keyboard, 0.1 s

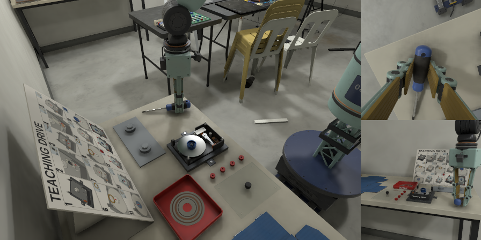R -21 550 686, -1 100 0, 8 0 -100, 31. Base. Camera 1360, -2 68 73, 100 3 0

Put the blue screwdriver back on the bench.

> f1 z25
